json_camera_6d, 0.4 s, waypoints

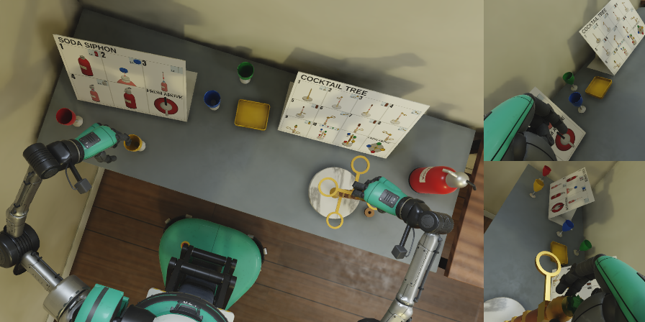R 343 100 1048, 0 4 100, -82 -57 3, 31, tips 15 25 124, 24 71 126, 7 70 125, -10 40 66, -21 39 59. L -328 -29 1015, 14 20 97, -67 74 -5, 25, tips 15 -20 124, 15 -74 125, 7 -44 74, -10 -40 66, -21 -39 59. Base. Camera 1414, 1 -6 -100
{"right": {"position": [0.343, 0.100, 1.048], "rotation": [-0.574, 0.818, -0.036, -0.819, -0.573, 0.026], "gripper": 0.031, "thumb": [0.015, 0.025, 0.124], "index": [0.024, 0.071, 0.126], "middle": [0.007, 0.070, 0.125], "ring": [-0.010, 0.040, 0.066], "little": [-0.021, 0.039, 0.059]}, "left": {"position": [-0.328, -0.029, 1.015], "rotation": [0.725, 0.645, -0.239, -0.673, 0.737, -0.052], "gripper": 0.025, "thumb": [0.015, -0.020, 0.124], "index": [0.015, -0.074, 0.125], "middle": [0.007, -0.044, 0.074], "ring": [-0.010, -0.040, 0.066], "little": [-0.021, -0.039, 0.059]}, "base": [0.000, 0.000, 0.000]}

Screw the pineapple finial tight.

{"right": {"position": [0.343, 0.098, 1.049], "rotation": [-0.575, 0.817, -0.035, -0.818, -0.575, 0.026], "gripper": 0.032, "thumb": [0.015, 0.023, 0.125], "index": [0.024, 0.070, 0.125], "middle": [0.007, 0.070, 0.126], "ring": [-0.010, 0.040, 0.066], "little": [-0.021, 0.039, 0.059]}, "left": {"position": [-0.328, -0.029, 1.015], "rotation": [0.725, 0.645, -0.240, -0.673, 0.738, -0.052], "gripper": 0.025, "thumb": [0.015, -0.019, 0.124], "index": [0.015, -0.073, 0.125], "middle": [0.007, -0.043, 0.073], "ring": [-0.010, -0.040, 0.066], "little": [-0.021, -0.039, 0.059]}, "base": [0.000, 0.000, 0.000]}
